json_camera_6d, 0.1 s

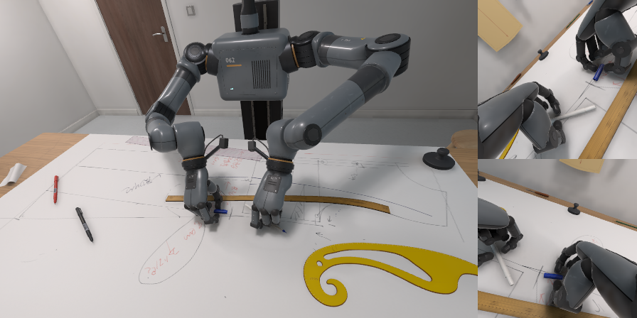R -57 148 603, 45 72 53, -29 68 -68, 6, tips 16 30 107, 25 59 109, 6 45 65, -13 42 58. L 71 157 567, 13 81 57, 45 -56 70, 4, tips 17 -31 108, 25 -58 110, 6 -45 64, -14 -42 57. Camera 475, -11 -79 -60
{"right": {"position": [-0.057, 0.148, 0.603], "rotation": [0.846, -0.153, -0.511, -0.288, 0.675, -0.679], "gripper": 0.006, "thumb": [0.016, 0.030, 0.107], "index": [0.025, 0.059, 0.109], "middle": [0.006, 0.045, 0.065], "ring": [-0.013, 0.042, 0.058]}, "left": {"position": [0.071, 0.157, 0.567], "rotation": [-0.884, -0.164, 0.437, 0.448, -0.558, 0.698], "gripper": 0.004, "thumb": [0.017, -0.031, 0.108], "index": [0.025, -0.058, 0.110], "middle": [0.006, -0.045, 0.064], "ring": [-0.014, -0.042, 0.057]}}

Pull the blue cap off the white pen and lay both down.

{"right": {"position": [-0.057, 0.148, 0.603], "rotation": [0.846, -0.153, -0.511, -0.288, 0.675, -0.679], "gripper": 0.016, "thumb": [0.017, 0.023, 0.108], "index": [0.026, 0.069, 0.109], "middle": [0.006, 0.043, 0.072], "ring": [-0.013, 0.040, 0.064]}, "left": {"position": [0.071, 0.157, 0.567], "rotation": [-0.884, -0.164, 0.437, 0.448, -0.558, 0.698], "gripper": 0.015, "thumb": [0.017, -0.023, 0.108], "index": [0.026, -0.067, 0.109], "middle": [0.006, -0.043, 0.072], "ring": [-0.014, -0.040, 0.064]}}
